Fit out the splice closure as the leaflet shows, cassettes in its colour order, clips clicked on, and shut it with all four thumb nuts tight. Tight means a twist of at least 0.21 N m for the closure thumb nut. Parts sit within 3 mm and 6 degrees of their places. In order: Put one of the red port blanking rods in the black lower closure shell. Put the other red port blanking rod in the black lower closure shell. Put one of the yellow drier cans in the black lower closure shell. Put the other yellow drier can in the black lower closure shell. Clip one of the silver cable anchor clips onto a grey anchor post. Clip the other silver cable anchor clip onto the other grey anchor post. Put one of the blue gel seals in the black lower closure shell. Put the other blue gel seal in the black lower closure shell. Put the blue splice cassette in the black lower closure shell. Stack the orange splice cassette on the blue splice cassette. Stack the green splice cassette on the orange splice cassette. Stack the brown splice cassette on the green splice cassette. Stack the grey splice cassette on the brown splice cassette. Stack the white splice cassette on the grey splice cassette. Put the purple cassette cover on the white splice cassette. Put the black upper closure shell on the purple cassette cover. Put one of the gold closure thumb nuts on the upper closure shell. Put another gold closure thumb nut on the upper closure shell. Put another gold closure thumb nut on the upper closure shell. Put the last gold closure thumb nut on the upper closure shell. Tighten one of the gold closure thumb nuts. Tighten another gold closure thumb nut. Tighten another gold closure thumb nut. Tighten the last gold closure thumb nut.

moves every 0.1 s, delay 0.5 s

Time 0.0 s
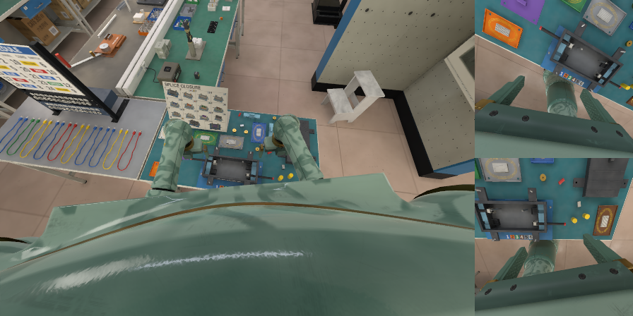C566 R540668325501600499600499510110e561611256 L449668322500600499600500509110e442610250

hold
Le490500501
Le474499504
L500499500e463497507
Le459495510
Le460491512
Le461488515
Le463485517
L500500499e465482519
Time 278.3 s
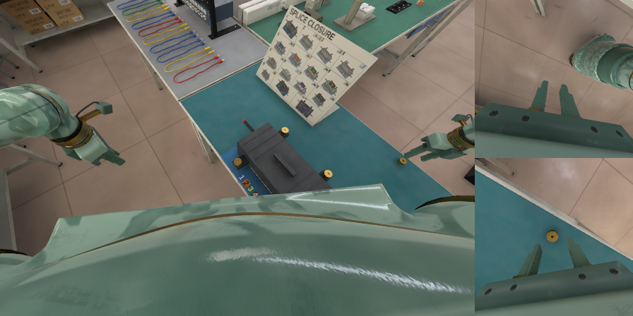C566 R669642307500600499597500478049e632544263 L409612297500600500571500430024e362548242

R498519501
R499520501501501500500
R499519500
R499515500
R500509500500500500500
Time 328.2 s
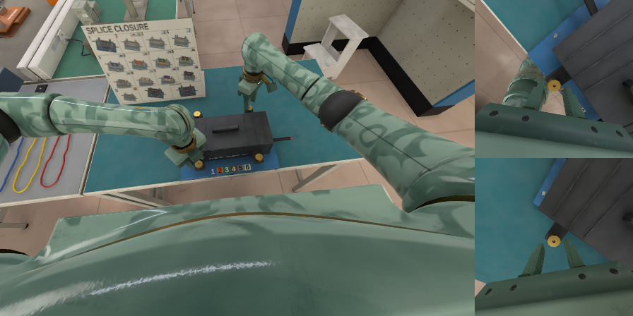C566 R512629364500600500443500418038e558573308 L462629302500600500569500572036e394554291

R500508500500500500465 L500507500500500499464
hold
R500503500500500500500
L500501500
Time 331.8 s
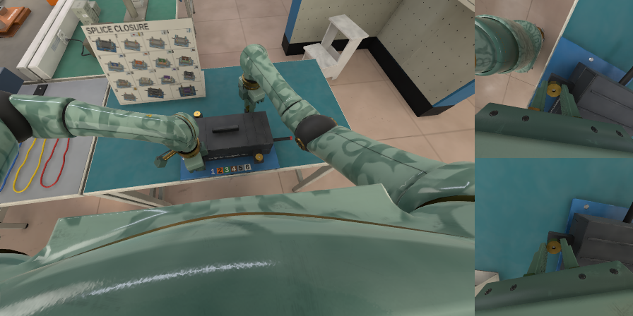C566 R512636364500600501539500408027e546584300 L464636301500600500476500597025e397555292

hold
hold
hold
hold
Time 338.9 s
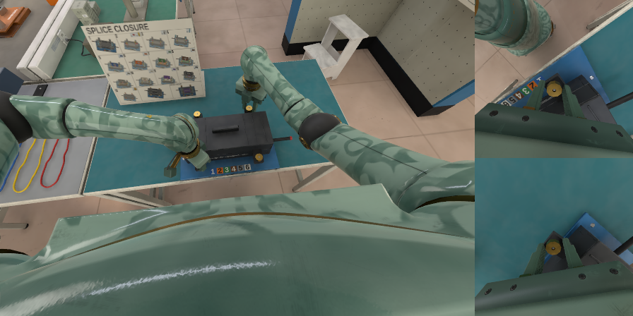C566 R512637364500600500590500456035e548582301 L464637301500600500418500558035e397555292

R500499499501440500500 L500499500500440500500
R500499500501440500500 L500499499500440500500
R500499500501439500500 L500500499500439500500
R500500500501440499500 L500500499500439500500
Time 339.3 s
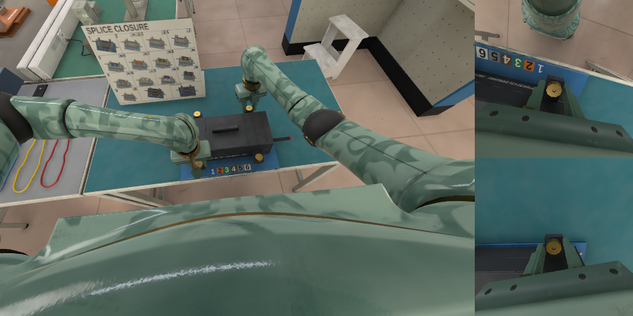C566 R512637364500600501591500542035e551581303 L464636301500600500404500472035e396556292

R500500499501439499500 L500500500500439500500
R500499499500439499500 L500500499500440499500
R500499500500440500500 L500500499499440499500
R500499500501440500500 L500499500499439499500
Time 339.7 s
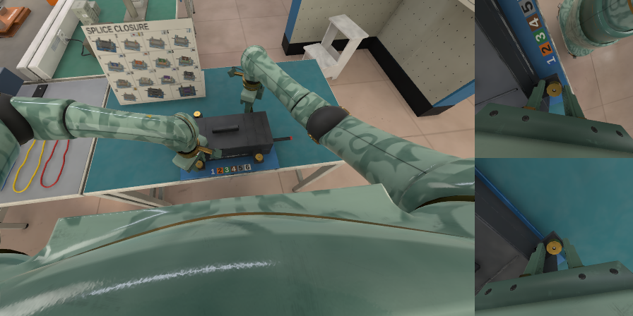C566 R512637364500600500524500597035e553580304 L464636301500600500461500408035e396556292

R500499500501440500500 L500499500500439500500
R500499500501440500500 L500499499500440500500
R501500500501440499500 L501500499500440500500
R500500499501440499500 L500500500500440500500
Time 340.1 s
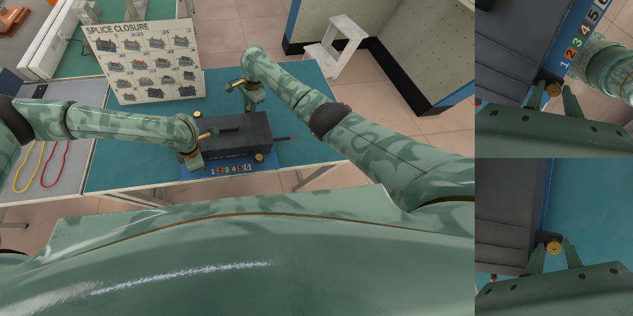C566 R512637364500600500439500579035e554578305 L464637301500600501547501412035e396557291

R500499499500447500465 L500499500500448499465
R500499500500489500500 L500499500500489499500
R500499500500534500500 L500500500500534500500
R500500500500557501500 L500500500500557501500
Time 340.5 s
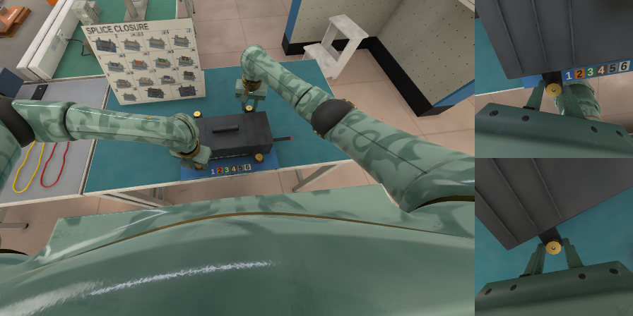C566 R512637364500600500400500502035e555577306 L464636301500600500598500482035e396557291

R500500500499560501500 L500500500500560500500
R500500500499560501500 L500500500500560500500
R500500500499561501500e500501500 L500500500501560500500
R500500500500561501500 L501500500501561500500
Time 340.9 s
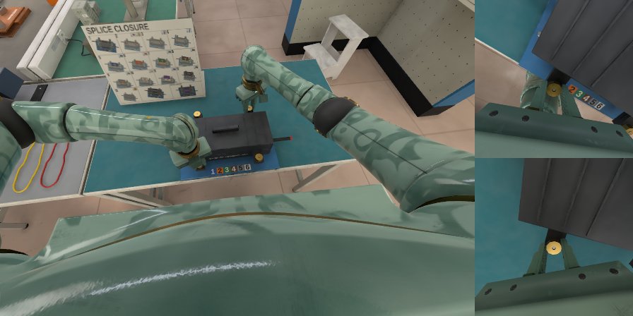C566 R512637364500600500416500445027e555576306 L464636301500600501591499541027e396558291

R500500500500561501500 L501500500501561501500
R500500500499560501500 L501500500501561501500
R500499500499561501500 L501500499500561500500
R500499500500560501500 L500500499500560500500
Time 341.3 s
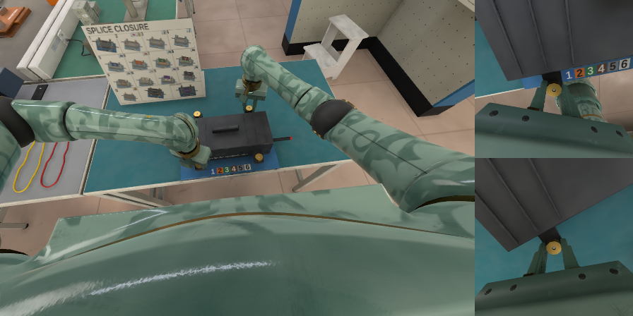C566 R512637364500600500404500527027e554578306 L464636301500600500591500458026e396557291

R500499500499560500500 L500500499500560500500
R500499500499561501500 L500499500501561500500
R500499499499561501500 L500499500501561500500
R500499499499560501500 L500499500501561500500
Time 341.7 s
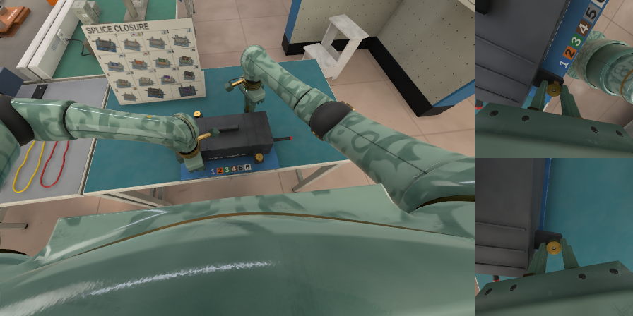C566 R512637364500600500461500592027e554578305 L464636301500600500523500403026e396557292

R500500499499561501500 L500499500501561500500
R500500499499561501500 L500499500501560500500
R500500499499561501500 L500499500501560500500
R500500499499560501500 L500499500501560500500
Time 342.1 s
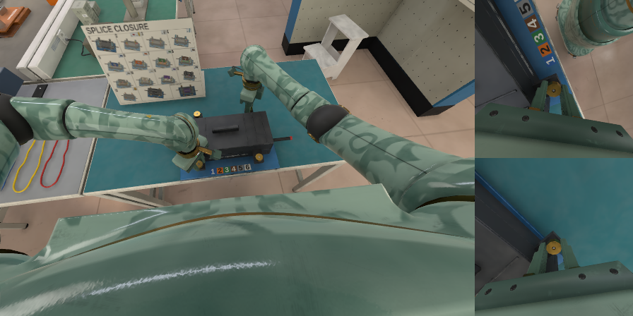C566 R512637364500600500548500588027e552580304 L464636301500600500439500421025e396556292

R500500499499560501500e497502497 L501499500501561500500
R500500499500560501500 L501499500501561499500
R500500499500560501500 L501499500501560499500
R500500499500560501500 L501499500501560499500
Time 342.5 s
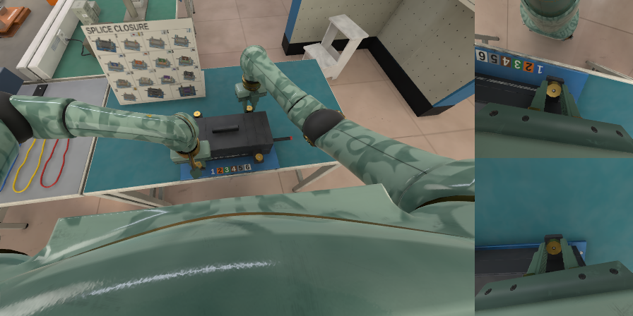C566 R512637364500600501598500518027e550581302 L464636301500600499400500498025e397555292

R500500499500557501500 L501499500501557499500
R500500499500536501500 L501499500501536499500
hold
hold
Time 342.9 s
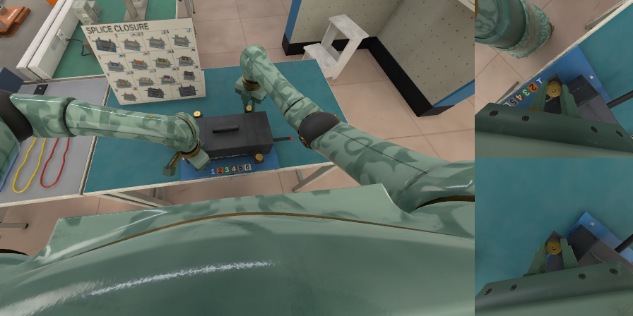C566 R512637364501600500576500435027e548583301 L464636301500600499436500577025e397555293

hold
R500500499500475500510 L501499499500475500510
R500499499501450500508 L501499499500451500500
R500499500501440500500 L501499500500440500500
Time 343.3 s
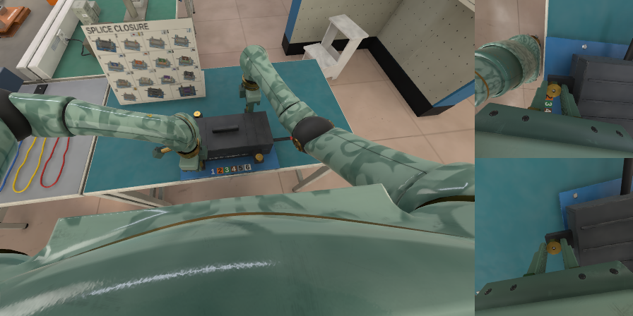C566 R512637364500600500511500401027e544584299 L464636301500600500505500600025e397555293

R501499500500440500500e511495506 L500500500501439499500
R500499500500440500500 L500500499500439500500
R500499500501440500500 L500500499500440500500
R500500500501439500500 L500500500500440500500
